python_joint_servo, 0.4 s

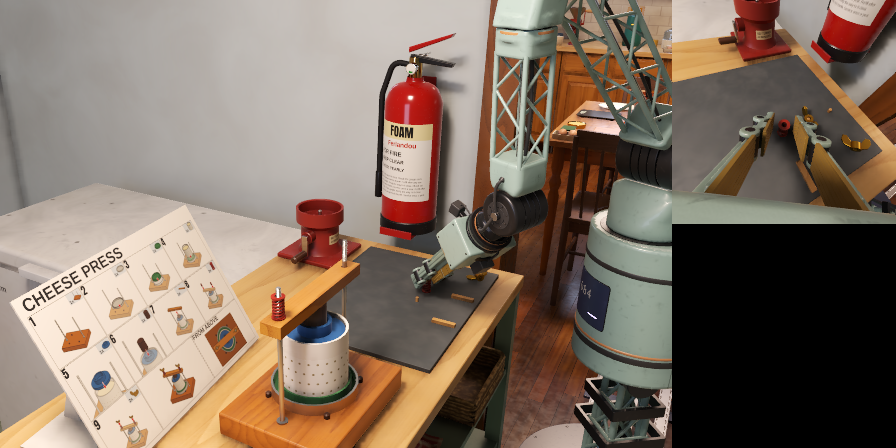R joints -28 42 142 -86 45 6, 537 3 921, 24 -66 -71, -94 -34 0, 38. Torso joints 155. Base. Camera 938 1283 1582, -14 -92 -38, -99 15 1
arm.servo_j([-0.491, 0.740, 2.476, -1.508, 0.777, 0.109])
arm.gripper.move(0.038)
torso.move(0.155)
base.move(0.000, 0.000, 0.000)

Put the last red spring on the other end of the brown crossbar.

arm.servo_j([-0.491, 0.739, 2.477, -1.507, 0.777, 0.108])
arm.gripper.move(0.000)
